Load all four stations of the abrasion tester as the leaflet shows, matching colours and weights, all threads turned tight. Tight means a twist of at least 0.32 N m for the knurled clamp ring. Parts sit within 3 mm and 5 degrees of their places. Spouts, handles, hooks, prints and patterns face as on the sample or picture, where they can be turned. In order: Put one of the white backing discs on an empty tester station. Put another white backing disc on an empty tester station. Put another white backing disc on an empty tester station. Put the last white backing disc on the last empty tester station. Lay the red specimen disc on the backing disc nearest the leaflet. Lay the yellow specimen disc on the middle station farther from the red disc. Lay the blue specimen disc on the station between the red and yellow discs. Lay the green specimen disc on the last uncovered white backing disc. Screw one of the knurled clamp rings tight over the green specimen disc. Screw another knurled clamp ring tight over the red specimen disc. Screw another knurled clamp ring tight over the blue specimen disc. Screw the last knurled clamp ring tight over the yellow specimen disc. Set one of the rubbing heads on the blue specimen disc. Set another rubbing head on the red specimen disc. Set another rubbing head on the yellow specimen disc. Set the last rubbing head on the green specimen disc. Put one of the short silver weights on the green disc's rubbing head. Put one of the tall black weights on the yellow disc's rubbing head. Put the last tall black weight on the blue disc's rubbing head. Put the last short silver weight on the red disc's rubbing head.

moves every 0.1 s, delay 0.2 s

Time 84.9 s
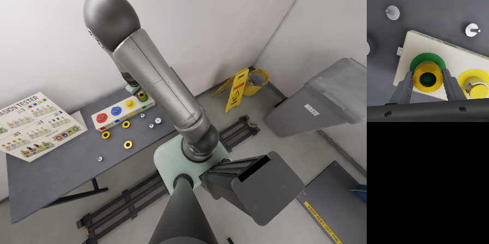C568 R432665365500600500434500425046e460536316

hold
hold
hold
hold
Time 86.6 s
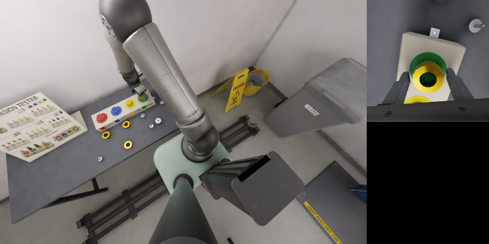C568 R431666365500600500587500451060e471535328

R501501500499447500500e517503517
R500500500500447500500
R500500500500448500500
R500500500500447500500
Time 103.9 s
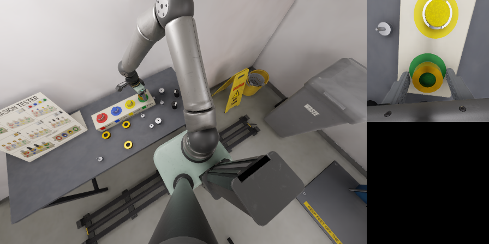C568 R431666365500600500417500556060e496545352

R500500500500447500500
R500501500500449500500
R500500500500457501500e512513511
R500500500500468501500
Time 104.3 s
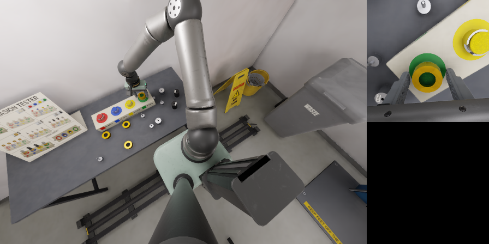C568 R431666365500600500402500479060e501550357

R501500500500483500500
hold
hold
R500500500500500500476
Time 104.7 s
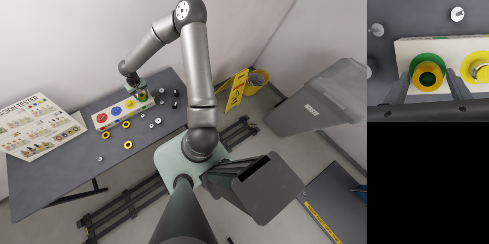C568 R431666365500600500418500443060e504553360

hold
hold
hold
hold
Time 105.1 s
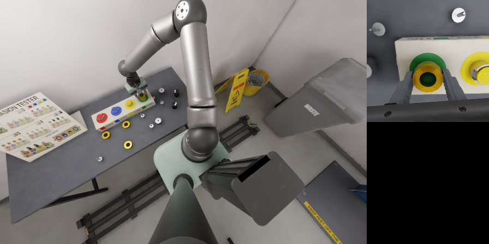C568 R431666365500600500418500443047e504553359

hold
R499500500500513500500
R499500500500527500500
R499500500500539500500
R499500500500548500500e489488490
R499500500500553500500
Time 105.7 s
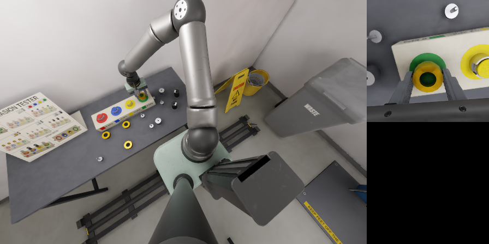C568 R431666365500600500406500467047e501550357

R499500500500554500500
R499500500500553500500
R499500500500553500500
R499500500500554500500e486490486
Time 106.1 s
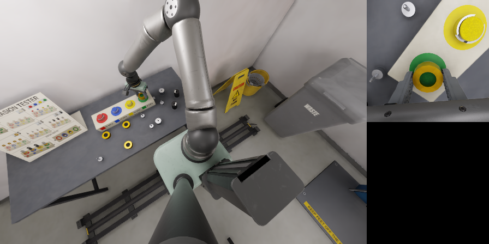C568 R431666365500600500406500535047e497546353

R499500500500554500500
R499500500500553500500
R499500500500553499500
R499500500500553499500
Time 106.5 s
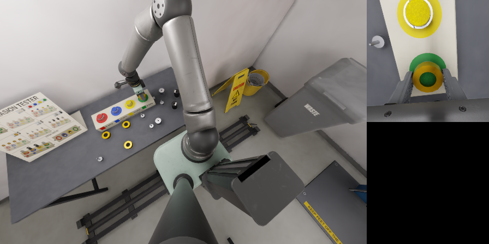C568 R431666365500600500462500592047e490541347

R499500500500553500500
R499500500500554500500
R499500500500552500500e488495487
R499499500501539500500
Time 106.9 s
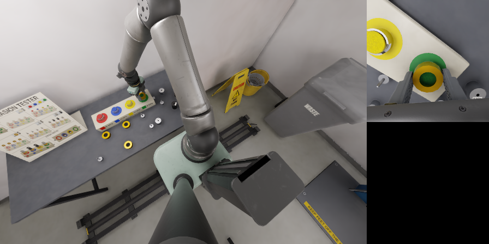C568 R431666365500600500549500587047e482537339

R499499500501526500500
R500500500500499500500
hold
hold
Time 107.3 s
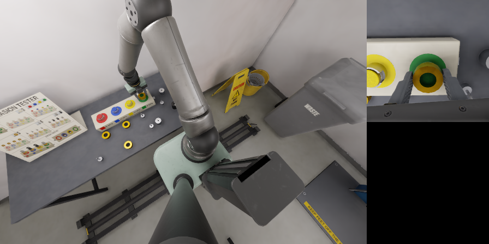C568 R431666365500600500583500555048e480536336

hold
hold
R500500499500498500513
hold
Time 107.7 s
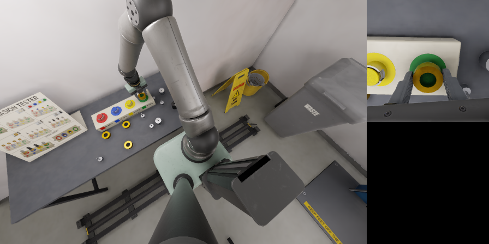C568 R431666365500600500579500561047e480536336

hold
R500493500
R500483498500499500500
R498480486500493500500
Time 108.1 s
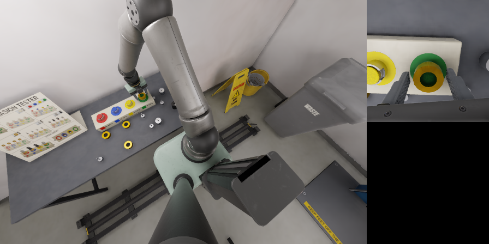C568 R431665365500600500579500562060e480535336

R494484471500485500500
R490490460500476500500
R490497454500468500500
R490502452500465499500
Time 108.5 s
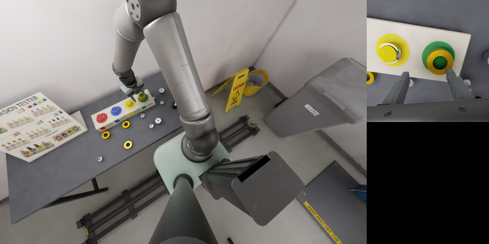C568 R429658354500600500563500578060e482530330

R490504451500464499500
R489506451500464500500
R489507451499464500500
R489509451499464500500
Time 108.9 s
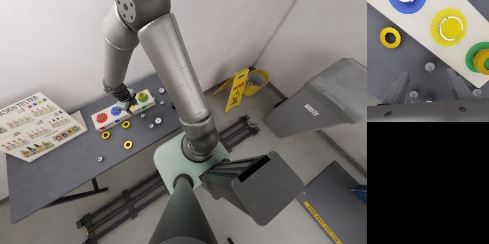C568 R424659332500600501513499599060e478528325

R490510452500464500500e483507495
R490511452500464500500
R489511452500465500500
R491512456500468500500
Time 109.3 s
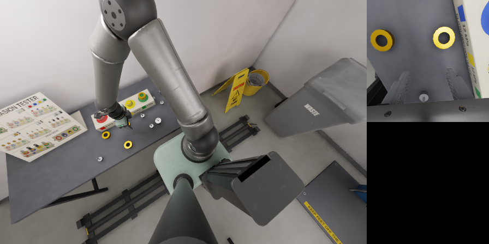C568 R419663310500600500458500591060e470531322

R492511462500473500500
R494510472499481500500
R495508480499489500500
R497506486500494500500
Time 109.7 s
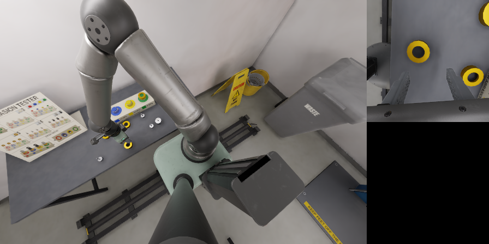C568 R415668294500600500425500566060e461536318

R498505490
R499504494
R499504497
R499503498
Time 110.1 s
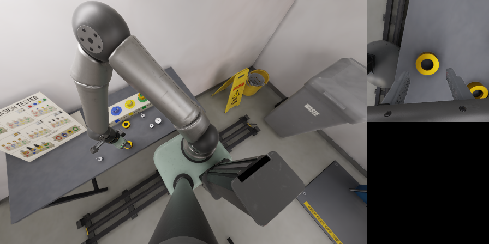C568 R414671289500600500421500562060e458537316

hold
hold
R500509501
R500519501
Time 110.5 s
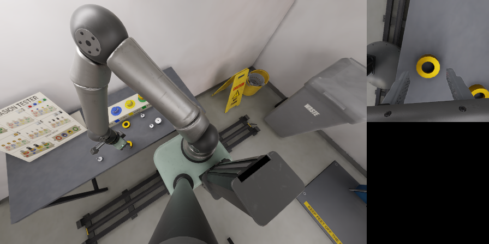C568 R414672288500600500422500562060e457538316

R500521500
R500518499
R500514499
R500510501
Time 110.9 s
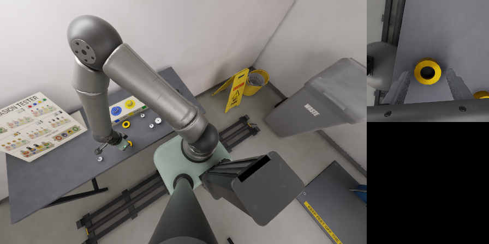C568 R414680288500600500422500562060e451543314

R500506500
R500505500500500501475
hold
hold
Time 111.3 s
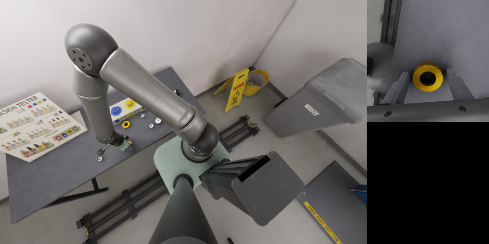C568 R414683289500600500422500562059e449545313

hold
R500498500
R498489502500498500500
R494479506500493500500
R484473515500480500500
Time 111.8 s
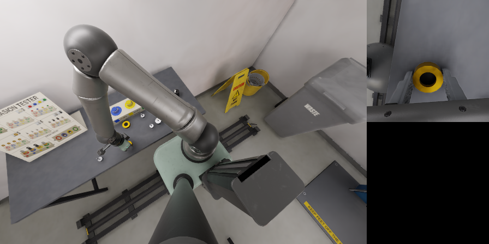C568 R414683289500600500422499562046e449544313

R475470523500467499500e521505539
R469472529500459499500e518512541
R466475532499456500500
R465479533500456500500
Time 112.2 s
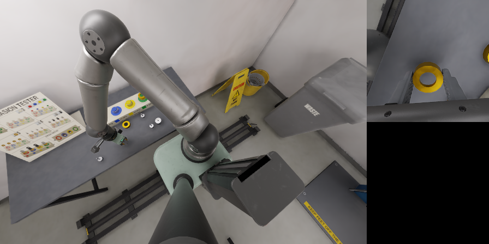C568 R408672295500600500407500536046e457543324

R464482534500455501500
R463484533500455501500
R464487534500456501500
R466491531500459500500
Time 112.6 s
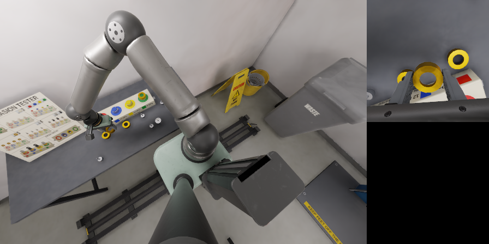C568 R392662309500600500405500470046e461552338

R470494528500465500500
R477498521501475501500
R484501515501484501500
R489504509500492500500
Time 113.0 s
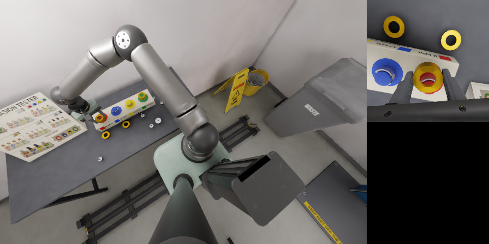C568 R376658325501600499443500418046e457565345

R492505506500496500500
R496505504
R499504502
hold
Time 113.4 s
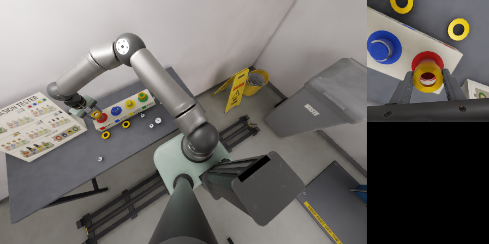C568 R372660329500600500453500412046e455569345

hold
hold
R500503499e500505503
R500507499e500506503
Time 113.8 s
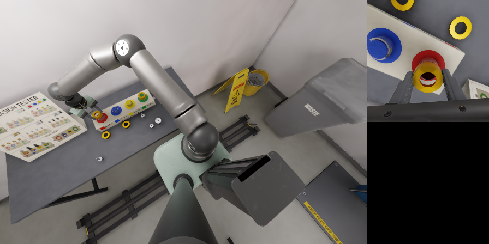C568 R372661329500600500453500412046e454569345

R501509499
R500508499
R500507500
R500506501
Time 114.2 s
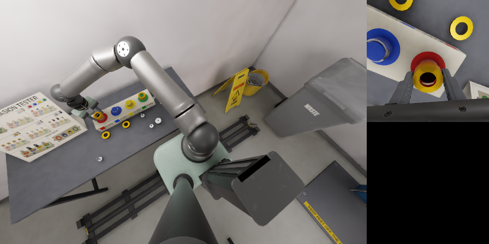C568 R372664328500600500453500412046e454572345

hold
hold
R500501501
R500496501
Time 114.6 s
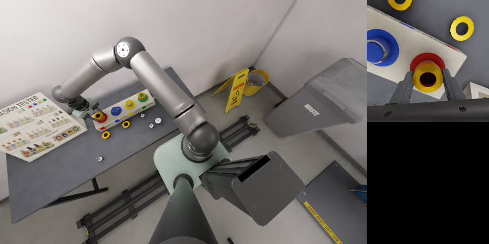C568 R371664329500600501453500412046e453572345

R500493501
R500492500
R500494500
R500495500
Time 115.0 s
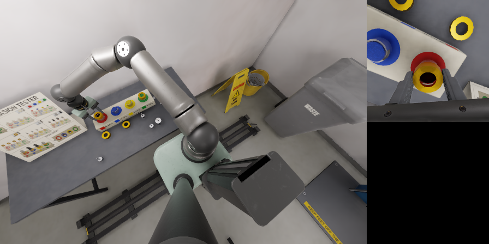C568 R372662329500600500453500412046e454570345

hold
hold
hold
R500503500
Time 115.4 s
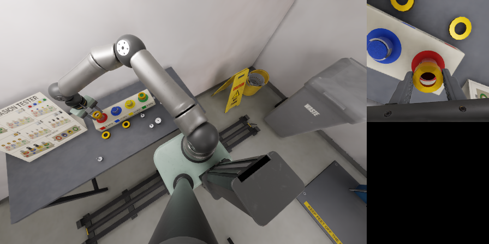C568 R372661329500600500453500412046e455570345

R500506500500501500500
R500508500
R500508500
R500506500
R499504500
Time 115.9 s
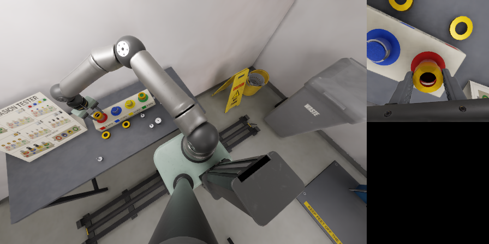C568 R372663329500600500452500412046e454571345

R500503500
hold
hold
R500503500500512500500
R500503500500527500500
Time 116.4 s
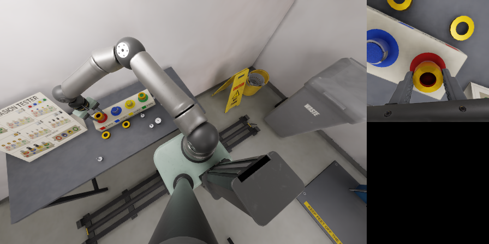C568 R372665329500600500452500412046e454572345

R500503500500540500500e498494495
R500503500500550500500
R500503500500554500500
R500503500500554500500
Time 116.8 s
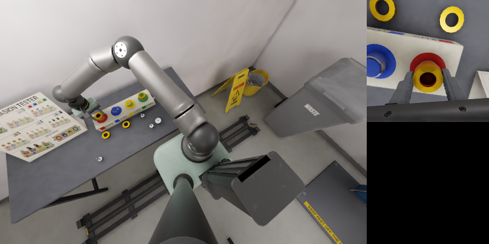C568 R371665329500600500418500443046e453569343

R500503500500555500500e496490489
R500503500500555500500
R500503500500555500500
R500503500500555500500
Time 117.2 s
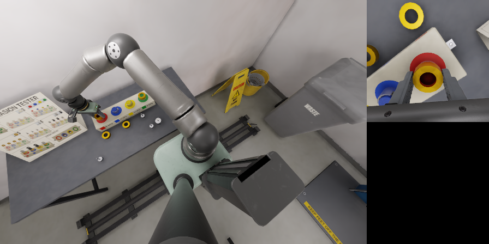C568 R371665329500600500401500511046e451565339

R501502500500555500500e495492488
R501502500500555500500
R501502500500555500500
R501502500500555500500
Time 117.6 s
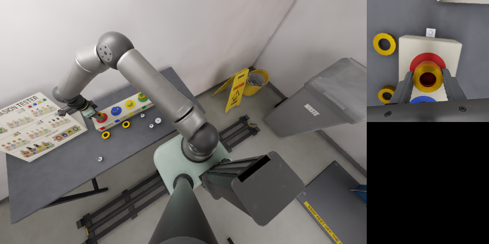C568 R371665329500600500450500587046e449559332

R501502500500555500500
R501502499500555500500
R501502499500554500500
R501502499500554500500e495496487
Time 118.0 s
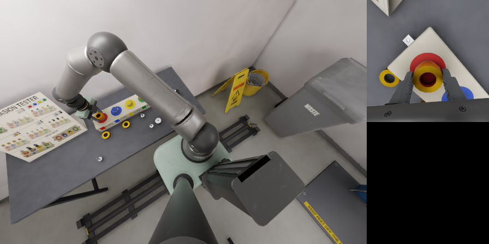C568 R371665329500600500531500595046e446555324

R501502499500555500500
R501502499499555500500
R501502499499555500500
R500502499500555500500
